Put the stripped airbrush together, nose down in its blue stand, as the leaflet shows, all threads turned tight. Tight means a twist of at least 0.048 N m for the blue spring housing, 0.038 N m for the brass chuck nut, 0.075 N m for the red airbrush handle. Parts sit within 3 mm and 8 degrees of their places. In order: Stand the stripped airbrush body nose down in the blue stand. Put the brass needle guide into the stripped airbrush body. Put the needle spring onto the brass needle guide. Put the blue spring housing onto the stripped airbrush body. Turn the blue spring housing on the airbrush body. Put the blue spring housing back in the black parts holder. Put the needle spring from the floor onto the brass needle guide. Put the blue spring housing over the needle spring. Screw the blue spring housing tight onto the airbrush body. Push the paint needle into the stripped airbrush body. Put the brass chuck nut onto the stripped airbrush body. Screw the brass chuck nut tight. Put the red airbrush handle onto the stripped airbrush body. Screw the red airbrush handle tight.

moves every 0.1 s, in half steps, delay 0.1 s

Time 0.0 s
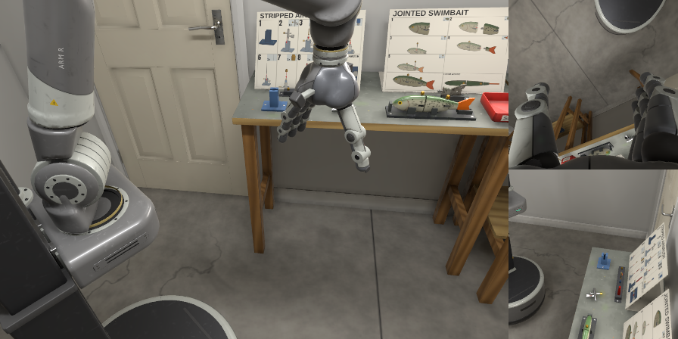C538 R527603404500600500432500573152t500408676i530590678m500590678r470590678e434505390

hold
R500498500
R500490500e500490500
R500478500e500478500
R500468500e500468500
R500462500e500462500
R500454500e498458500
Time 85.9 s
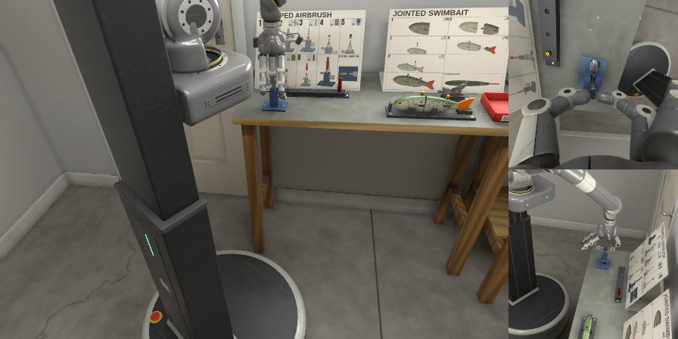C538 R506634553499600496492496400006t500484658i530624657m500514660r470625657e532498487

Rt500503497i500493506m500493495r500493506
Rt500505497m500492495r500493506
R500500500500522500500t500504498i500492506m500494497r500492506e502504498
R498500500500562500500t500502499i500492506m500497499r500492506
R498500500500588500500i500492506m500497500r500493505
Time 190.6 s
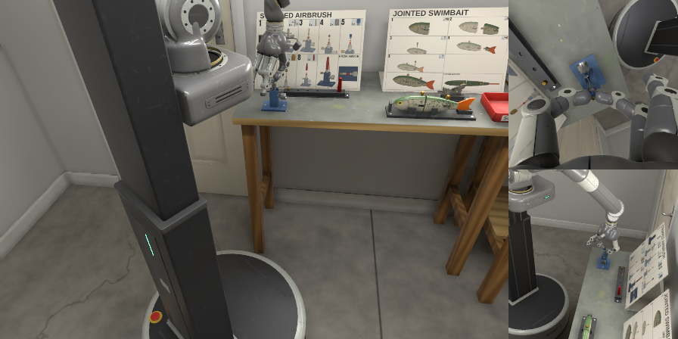C538 R506634553494599491436490424005t500484657i530595677m500513660r470595676e528496491

hold
hold
Rt500503499m500494497
Rt500501500m500498499
Rt500499500m500501500
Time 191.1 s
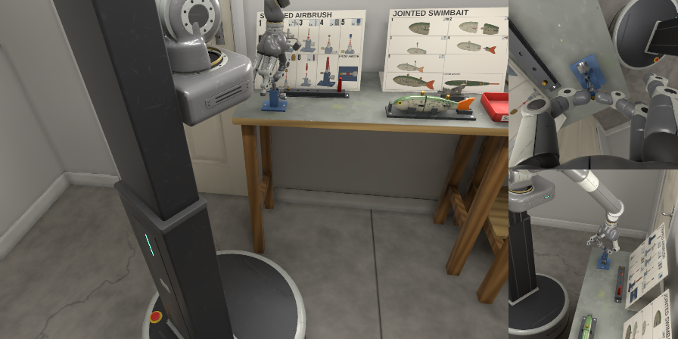C538 R506634553494599492436490424005t500484658i530595677m500512660r470594676e528496491

Rt500498500m500502500
Rt500496500m500503500
hold
Ri500502499m500503500r500502499
Rt500499500i500516491r500515492
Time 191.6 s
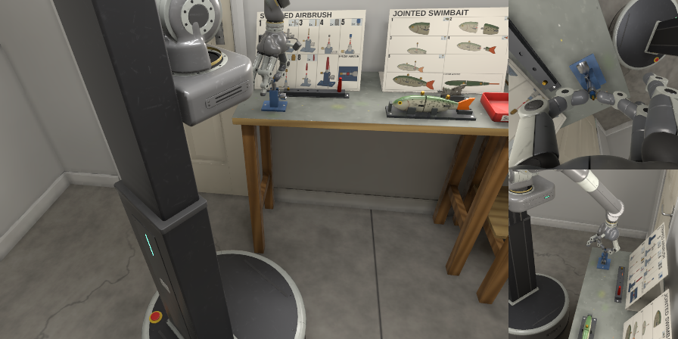C538 R506634553494599492436490424012t500480658i530595677m500516660r470594676e528496491

R500500500500498500500i500520488r500517491
R500498500502492498500i500519488r500516490
R500498500504486499500i500514490r500515490
R500498498504484499500i500510492r500513491
R500498498505482497500i500507494r500510492
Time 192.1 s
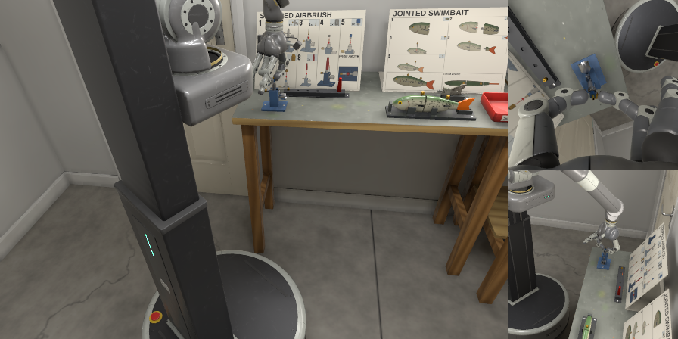C538 R506634553495600493442491419015t500480658i530618662m500518660r470618663e527496491

R500496500507482497500i500505496
R498496500506484499500t500504500m500496500
Rt500505500m500495500
Rt500505500m500495500
R500500500t500504500m500495500
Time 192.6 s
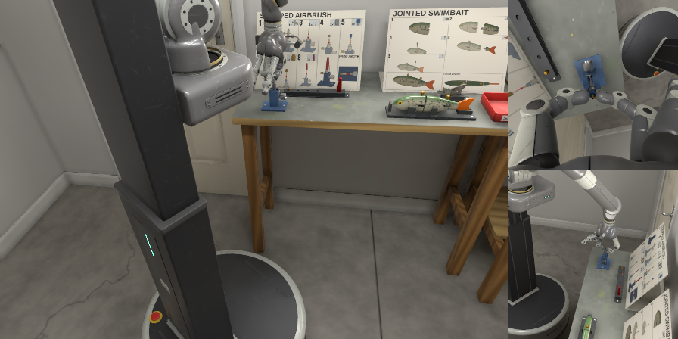C538 R506633553497600497452496412008t500483658i530625657m500514660r470621661e527494489

Rt500499500m500499500
Rt500501499i500498502m500496498r500503497
Rt500503497i500493506m500493495r500499501
Rt500505497i500493506m500491495r500495504
R500500500500506498500i500492506m500493496r500493505
R500500500500542498500t500503499i500492506m500496499
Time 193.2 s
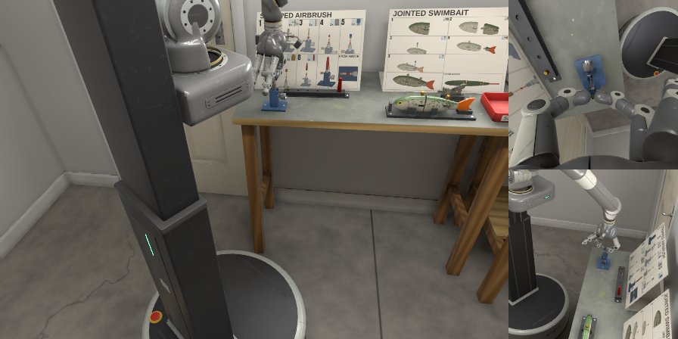C538 R506633553497600497452496412004t500484657i530620661m500511659r470618663e527494489

R498500500500582500500t500502499i500492506m500497499r500496503
R500500500500598502500i500493505r500497502
R500500500500598500500t500503499i500497502e490490502
R500502500500598500500r500500499
R500502502500596500500r500500499
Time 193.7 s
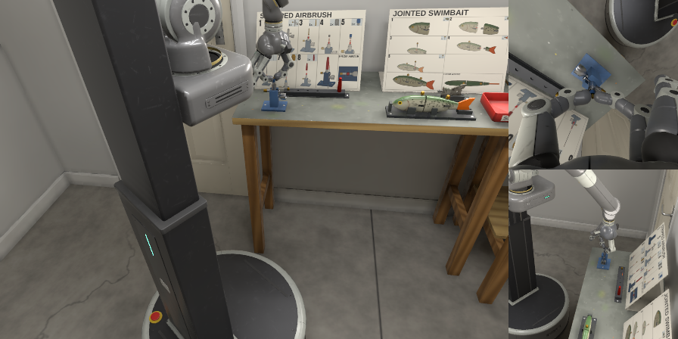C538 R506633553496600499407496464003t500484657i530609669m500511659r470610668e524491490

R500502502500596500500
R500502502500596500500
R500502500500598500500
R500502500500600500500
R500502500500602500500
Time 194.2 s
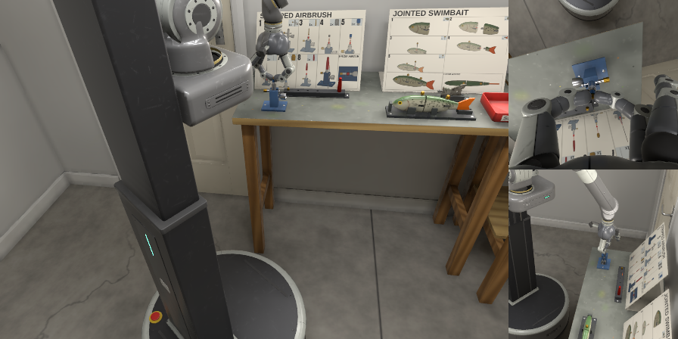C538 R506633554497600502416496555003t500485657i530610669m500512659r470610667e516485493

R502502500500602500500
R502502500500602500500
R502502500500602500500
R502502500500602500500
R502502500500602500500
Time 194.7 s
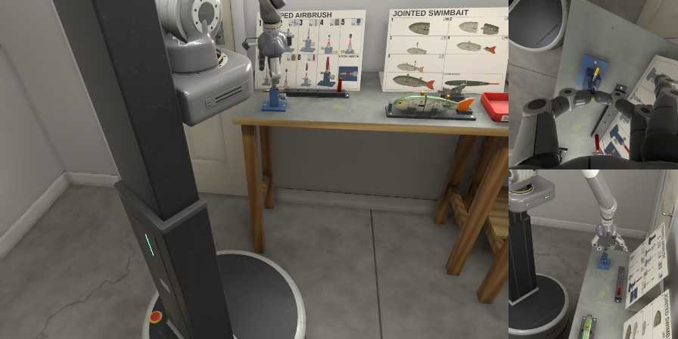C538 R506633554500600504500496600003t500485657i530610669m500512659r470610667e504481499

R502502500500602500500
R502502500500600500500
R500502498500602500500
R500502498500602500500
R500502498500602500500
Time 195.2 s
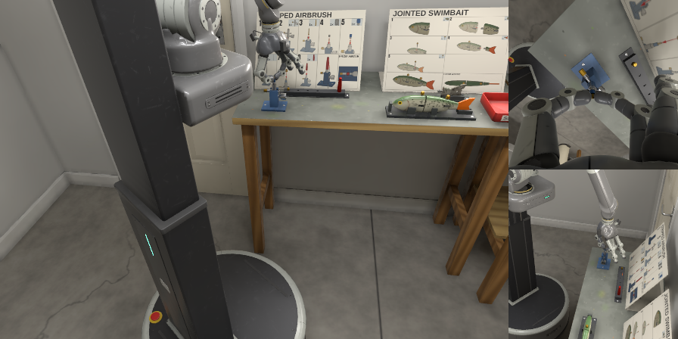C538 R506633554503600502583496555003t500485657i530610669m500512659r470610667e492479504

R500502498498602500500e461504518
R500502498498602500500
R500502498500600498500
R500502498500600498500
R498502498500602500500
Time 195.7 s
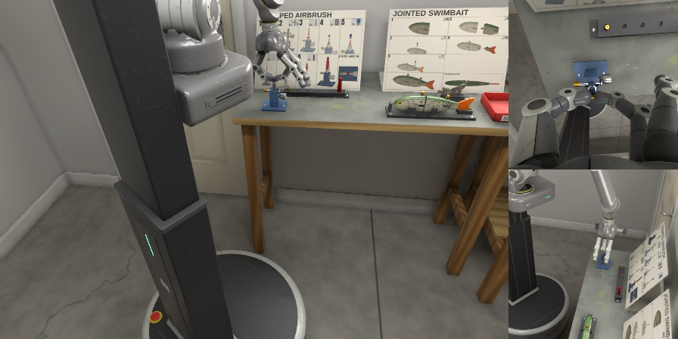C538 R506633553503600498592496461003t500485657i530610669m500512659r470610667e481480509

R498502500500602500500
R500502500500602500500e469510515
R498502500498600500500
R498502498498600500500
R498502500500602500500
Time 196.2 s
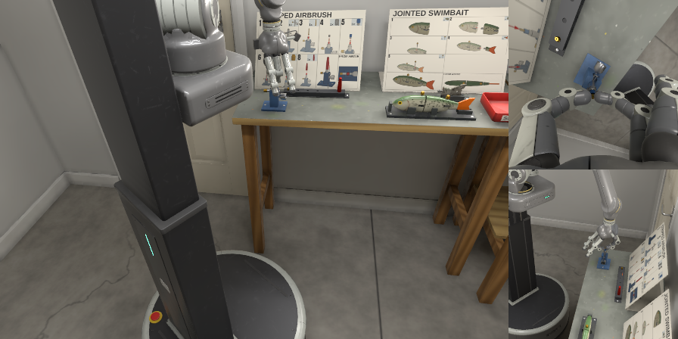C538 R506633553500600496518496402003t500485657i530610669m500512659r470610667e471482514

R498502500500602500500
R498502500500600500500e468514511
R498502500500598500500e457520514
R498502500500570500500
R498502500500528500500e476512508
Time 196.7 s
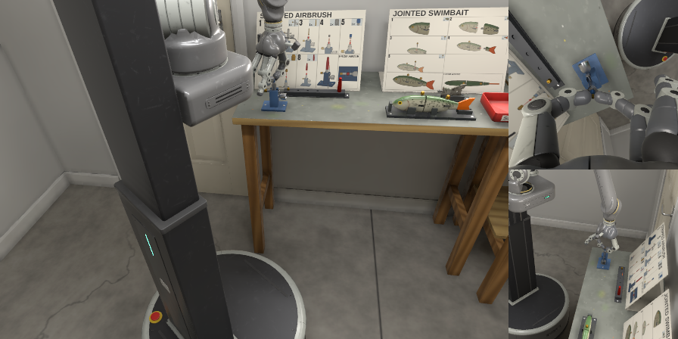C538 R506633553497600498428496431003t500485657i530610669m500512659r470610667e460486517

hold
R500502500
Rt500502499i500501499
Rt500501500m500498500
Rt500499500i500500501m500501500
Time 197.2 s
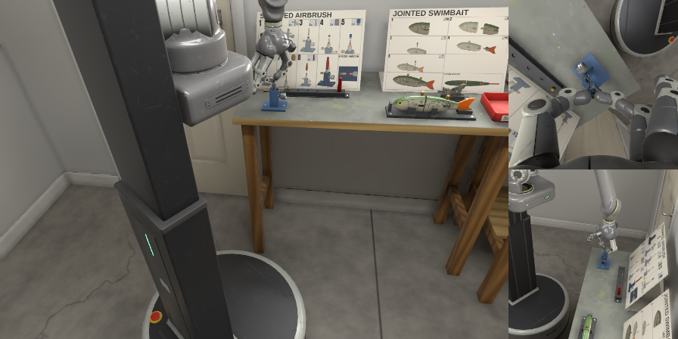C538 R506633553496600498420496441003t500485657i530610668m500512659r470610667e457488518

Rt500498500m500502500
Rt500497500i500499501m500503500
Rt500496500m500504500
Rt500496500
Rt500498500i500505496m500503500r500505497
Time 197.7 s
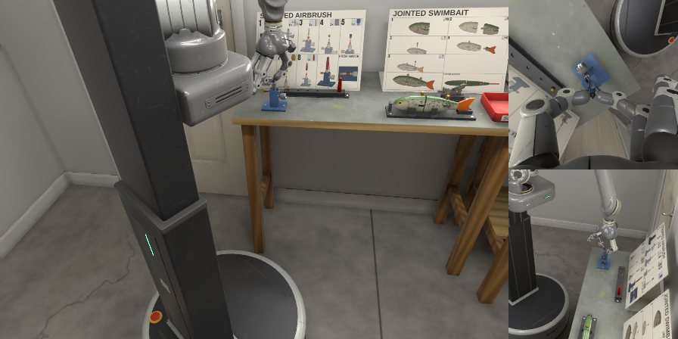C538 R505634553496600498420496440009t500482657i530609669m500514659r470610667e457488518

R500500498500498500500i500510493r500509494
R500500498500468500500i500511491r500510493
R502500498500424500500i500509492m500501501r500508493
R502500500500398500500i500506495r500506495
R502498500500394500500t500500501i500504497
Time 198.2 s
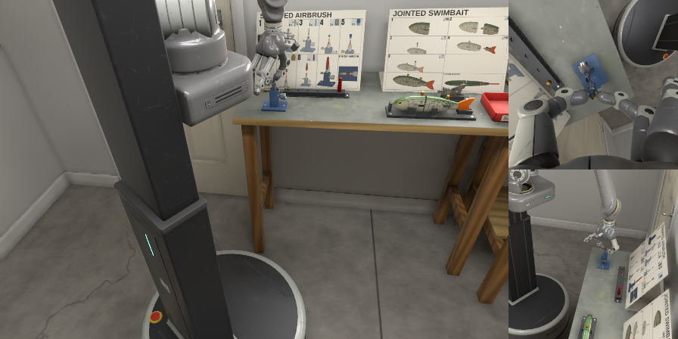C538 R506634553497600497440496420014t500480657i530620661m500517660r470620660e460487517

R500498500500394500500i500502498
R500500500500394500500
R502500500500394500500e543486484
R502500500500394500500i500501499
R502498500500394500500
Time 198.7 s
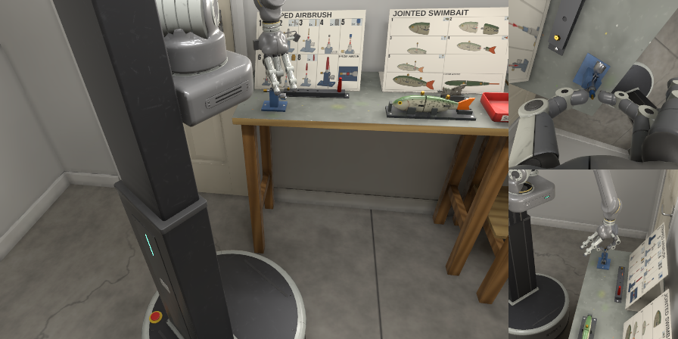C538 R506634553501600496539496408015t500480658i530624657m500518660r470624657e470482514

R500500500500394500500
R500500502500396502500
R502500502500396502500
R502500500500394500500
R498500500500394500500
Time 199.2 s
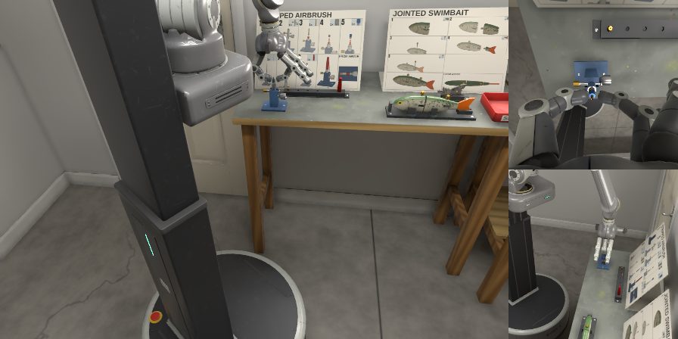C538 R506634554504600499599496486015t500480658i530625657m500518660r470624657e481480509

R498500500500396502500
R500498500500396502500
R502498500500394500500
R500500502500394500500
R498500502500394502500
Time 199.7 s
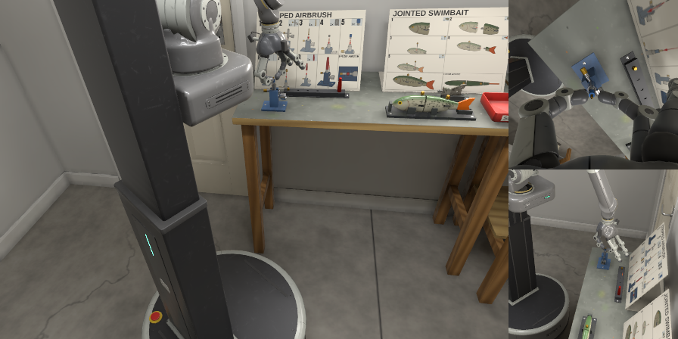C538 R506634554503600503563496578015t500480658i530625657m500518660r470624657e493479504

R500500500500394502500e561510473
R500500498500396500500
R498500500500396500500
R498500500500394502500
R500502500500394502500
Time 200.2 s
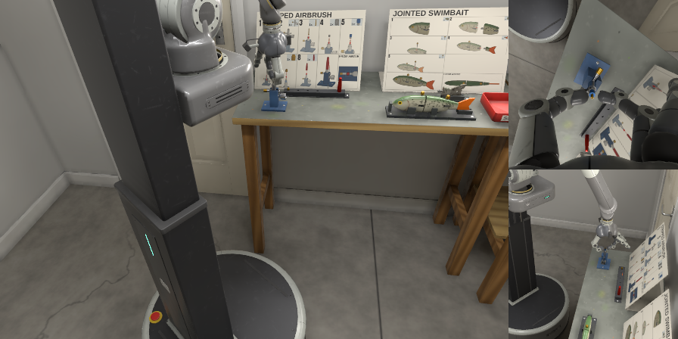C538 R506633554499600504465496594015t500480658i530625657m500518660r470624657e507481498

R500500498500396500500
R498500498500398500500
R498500500500398500500
R500502498500400500500
R500500498500400500500e539528484
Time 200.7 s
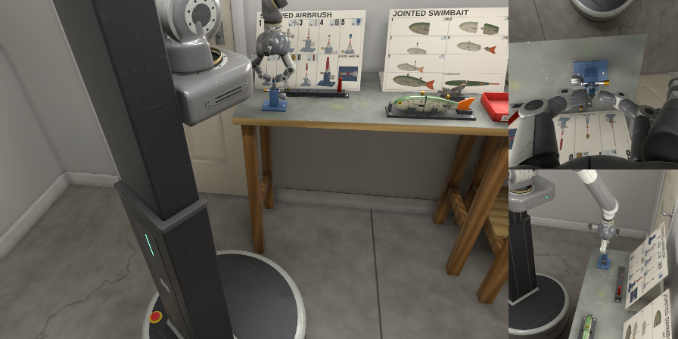C538 R505634554496600501402496520015t500480658i530625657m500518660r470624657e518487492

R500500500500402500500
R502500500500404500500
R500500498500404500500
R500500498500414500500t500505500m500495500
R500500498500450500500
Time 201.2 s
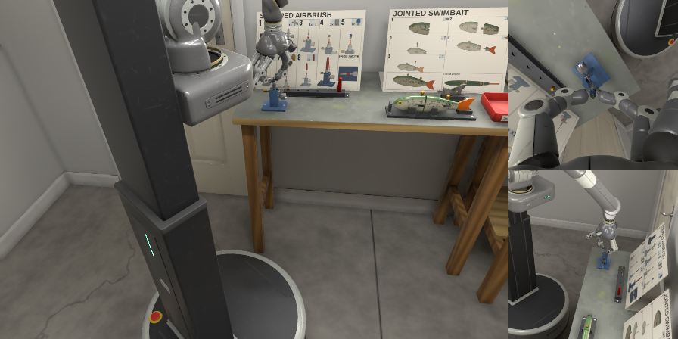C538 R506634553497600498427496432015t500480658i530625657m500518660r470624657e526493489

Rt500505500m500494500
R500500500500498500500t500504500m500494500
Rt500500499i500500501m500498498
Rt500502498i500496503m500495496r500496504
Rt500504496i500493506m500492494r500493506
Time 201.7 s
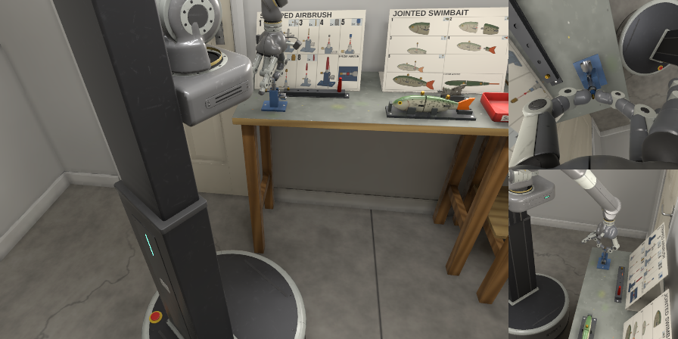C538 R506633553498600497445496417005t500484659i530625657m500513661r470624657e527493489

Rt500504497i500493506m500493496r500493506
R498500500500510500500t500502499i500492506m500496499r500492506
R498500502500546500500i500492506r500493505
R500500502500582500500i500492506
R500502500500596500500i500495503r500496503e490490502
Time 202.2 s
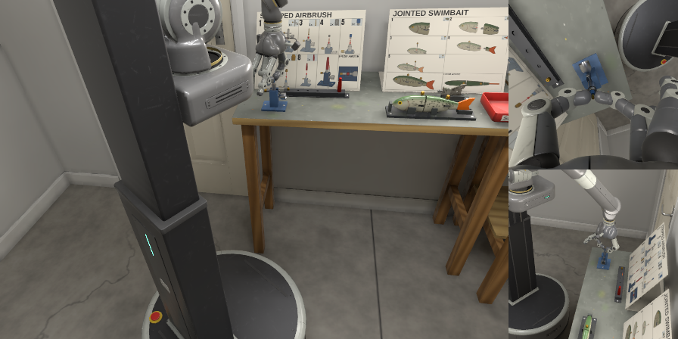C538 R506634553497600498432496427004t500484657i530614665m500512659r470614665e526493489

R498500500500598500500
R500500500500596500500
R500502502500596500500
R500502502500598502500t500503499i500501500r500501499
R500502500500598502500
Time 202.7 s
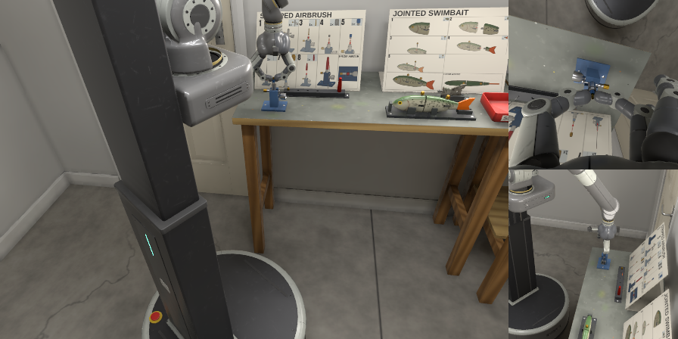C538 R505633553496600501400496502004t500484657i530609668m500511659r470611668e521488491

R502502500500598500500
R502502500500600500500r500499500
R500502500500602500500
R502502500498602500500
R502502500498602500500
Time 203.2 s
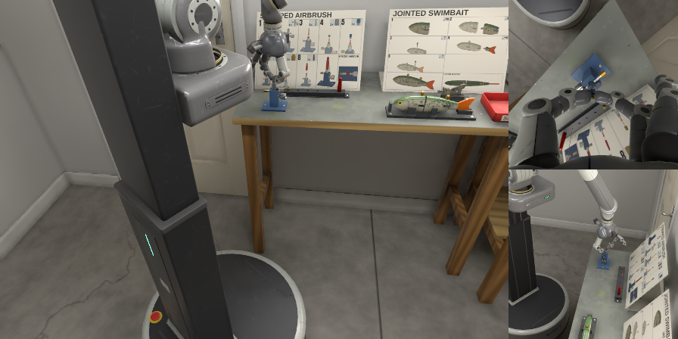C538 R506633554498600504453496588004t500485657i530610668m500512660r470610668e511483496

R502502500500602500500
R502502498500602500500
R502502498500602500500
R502502500500600500500e458496520
R502502500500600498500
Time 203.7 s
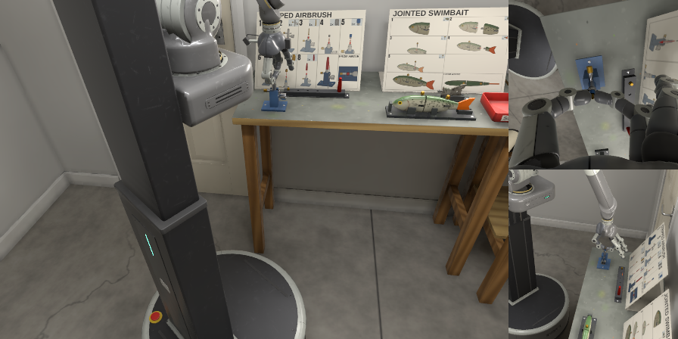C538 R506633554502600503548496588004t500485657i530610668m500512660r470610668e498480501

R502502498500602498500
R500502498500602500500
R500502498500602500500
R500502498500602500500e465504519
R500504498500602500500
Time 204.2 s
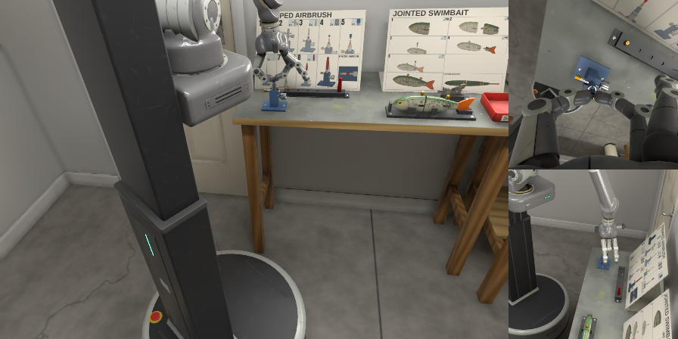C538 R506633554504600500600496509004t500485657i530610668m500512660r470610668e486479507

R500504498500600500500
R498502498498600500500
R498502498498602500500
R498502500500602500500
R498502500500600500500e470510513
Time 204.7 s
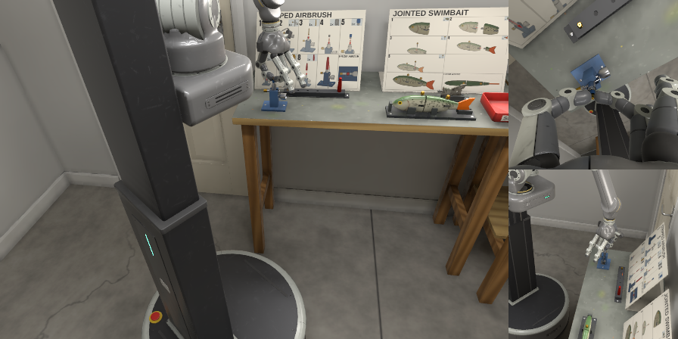C538 R506633553502600497562496422004t500485657i530610668m500512660r470610668e476481511

R498504500500600500500
R498504498498602500500
R498502500498602500500
R498502502500600500500
R498504500500600500500
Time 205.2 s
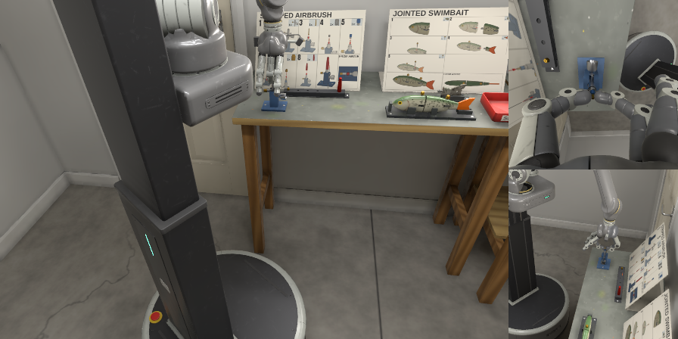C538 R506633553498600496469496405003t500485657i530610668m500512660r470610668e467484515

R498504498498600500500e434532522
R498502500498570500500e434532520
R498502502500528498500
hold
hold
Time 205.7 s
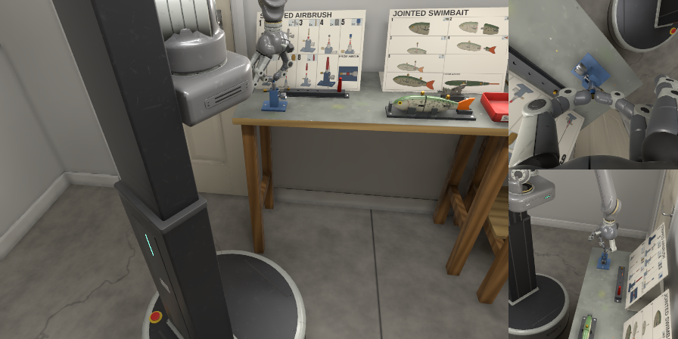C538 R505633554497600498414496449003t500485657i530610668m500512659r470610668e454489519

hold
hold
Rt500502499
Rt500501500m500498500
Rt500499500m500501500
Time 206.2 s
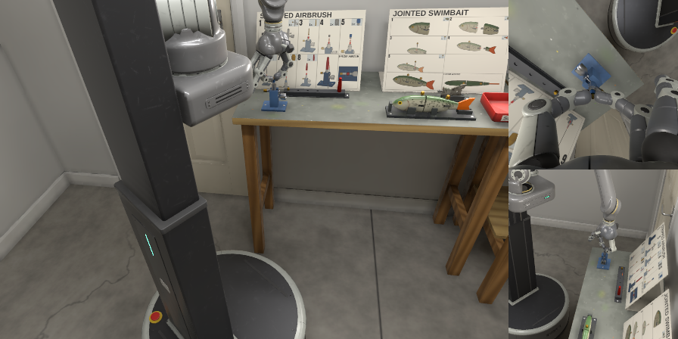C538 R506633553497600498414496449003t500485657i530610668m500512659r470610668e454489519

Rt500498500m500502500
Rt500497500m500503500
Rt500495500m500504500
Rm500504500
Rt500498500i500505497r500505497
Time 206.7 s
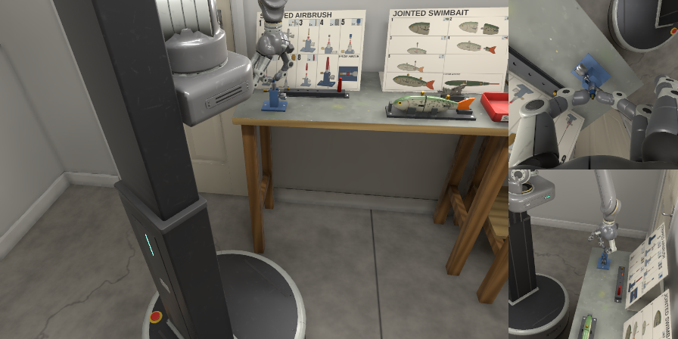C538 R506634553497600498414496449011t500481657i530610668m500515659r470610668e454490519

R500500500500498500500i500510493m500502500r500510493
R500500500500468500500i500510492r500511492
R500500498500426500500i500508493r500509493
R502500498500404502500
R502500498500398502500i500504497r500503497
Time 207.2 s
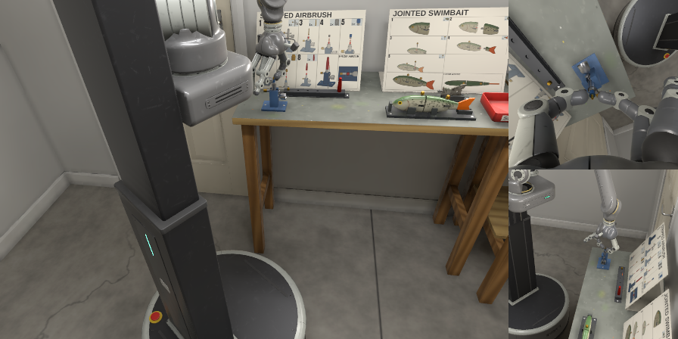C538 R506634553498600497439496421014t500480657i530621660m500518660r470622659e457488518

R502500500500398500500i500502498
R500500500500400500500
R500498500500400500500r500501499
R502498500500398500500i500501499
R502500500500398500500
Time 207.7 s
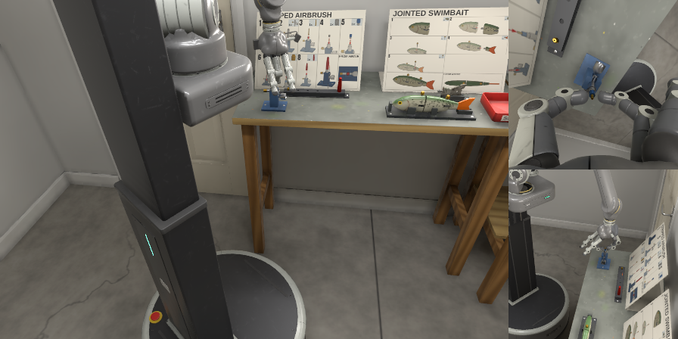C538 R506634553501600496533496406014t500480657i530624657m500518660r470624657e467484515

R500500500500400500500
R500500500500400500500
R502500500500400502500
R502498502500400502500
R500500500500400500500e548492479
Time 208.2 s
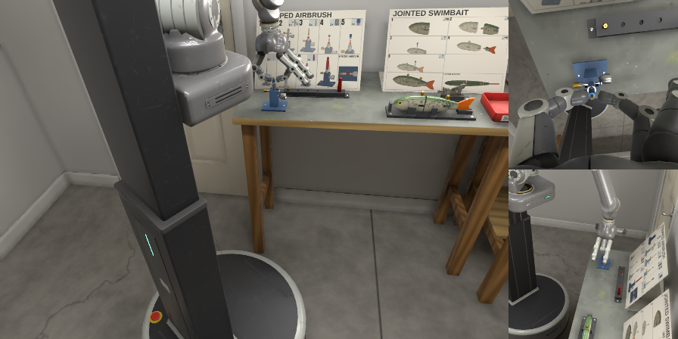C538 R506634553504600498597496475014t500480657i530624657m500518660r470624657e477480511

R498500500500398500500
R500500500500400502500
R500500502500400502500
R500500502500400500500
R500500500500400500500
